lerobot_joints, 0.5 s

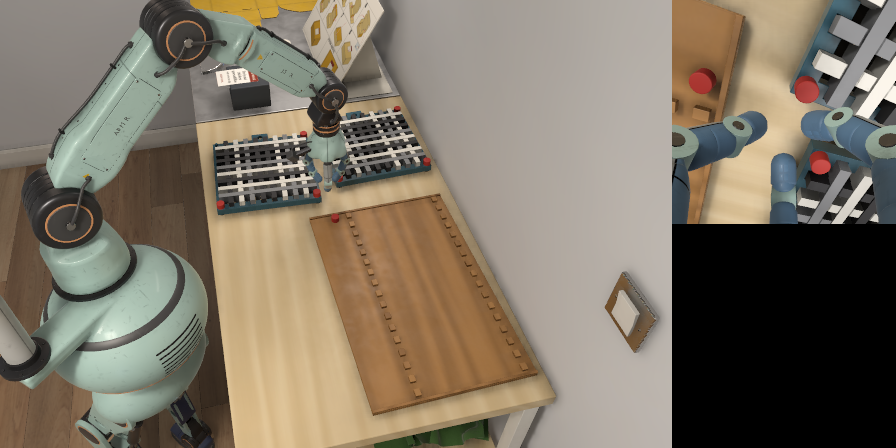R joints 117 45 91 9 47 -68, -266 -502 74, 0 -1 -100, 58 -82 1, 27, tips 0 -21 146, 19 11 146, -19 10 147. Torso joints 291. Base. Camera -872 427 1073, 37 -59 -72, -85 -53 0
{"j1.pos": 116.5, "j2.pos": 44.9, "j3.pos": 90.8, "j4.pos": 8.7, "j5.pos": 47.5, "j6.pos": -67.9, "grip.pos": 19, "thumb_x.pos": 0.0, "thumb_y.pos": -21.1, "thumb_z.pos": 146.5, "index_x.pos": 18.6, "index_y.pos": 10.6, "index_z.pos": 146.4, "middle_x.pos": -18.6, "middle_y.pos": 10.4, "middle_z.pos": 146.9, "t1.pos": 291.2, "forward.pos": 0.0, "left.pos": 0.0, "turn_left.pos": 0.0}

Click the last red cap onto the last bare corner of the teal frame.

{"j1.pos": 123.3, "j2.pos": 46.1, "j3.pos": 95.3, "j4.pos": 8.5, "j5.pos": 42.2, "j6.pos": -86.3, "grip.pos": 18, "thumb_x.pos": 0.0, "thumb_y.pos": -21.0, "thumb_z.pos": 146.5, "index_x.pos": 18.9, "index_y.pos": 11.0, "index_z.pos": 146.5, "middle_x.pos": -18.3, "middle_y.pos": 10.3, "middle_z.pos": 146.9, "t1.pos": 291.2, "forward.pos": -0.1, "left.pos": 0.1, "turn_left.pos": 0.0}
